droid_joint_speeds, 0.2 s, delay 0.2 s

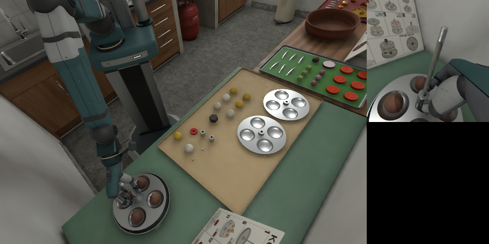R joints 3 54 100 -19 41, 699 -3 82, 27 38 -88, 82 -58 0, 9, tips 15 30 124, 15 63 125, 7 45 62. Torso joints 731. Camera 931 201 705, -61 3 -79, 23 96 -14

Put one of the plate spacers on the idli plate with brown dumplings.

[0.00, 0.00, 0.00, 0.00, 0.00, 0.74, 0.000, -0.030, -0.001, 0.000, 0.029, -0.001, 0.000, -0.005, 0.030, 0.000]
